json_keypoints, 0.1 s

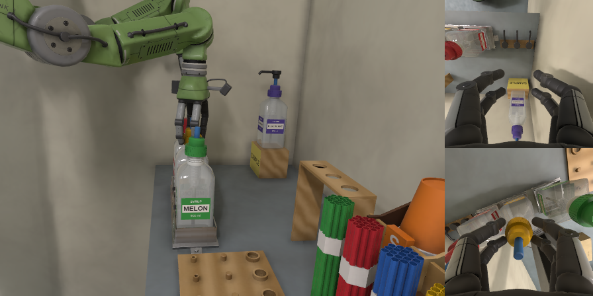R 479 -48 954, 0 0 -100, -53 -85 0, 43, tips 19 -29 147, 18 30 147, -18 29 147, -18 -30 146. L 566 241 1058, 20 -5 -98, 23 97 0, 48, tips 18 32 146, 18 -32 146, -18 -32 146, -18 32 147. Base. Camera 231 -826 1156, 38 89 -27, 92 -38 5
{"right": {"points": [479.7, -48.2, 1074.4, 496.2, -21.2, 954.4, 462.4, -74.6, 954.4], "thumb": [18.8, -29.2, 146.8], "index": [18.4, 29.9, 146.9], "middle": [-18.4, 29.5, 146.9], "ring": [-18.4, -29.6, 146.3]}, "left": {"points": [542.0, 246.3, 1175.4, 573.8, 273.6, 1057.9, 558.4, 207.4, 1058.0], "thumb": [18.4, 31.8, 146.5], "index": [18.4, -32.2, 146.3], "middle": [-18.4, -31.6, 146.5], "ring": [-18.4, 31.6, 146.6]}, "base": [0.0, 0.0, 0.000]}

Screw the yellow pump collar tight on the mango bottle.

{"right": {"points": [479.5, -48.7, 1073.7, 480.2, -24.5, 953.7, 477.4, -72.7, 953.7], "thumb": [18.8, -24.3, 146.8], "index": [18.4, 18.9, 146.9], "middle": [-18.4, 22.6, 146.9], "ring": [-18.4, -18.6, 147.3]}, "left": {"points": [541.8, 246.2, 1175.5, 573.6, 273.4, 1058.1, 558.3, 207.6, 1058.1], "thumb": [18.4, 31.6, 146.5], "index": [18.4, -31.9, 146.2], "middle": [-18.4, -31.9, 146.5], "ring": [-18.4, 31.9, 146.6]}, "base": [-0.1, 0.1, 0.000]}
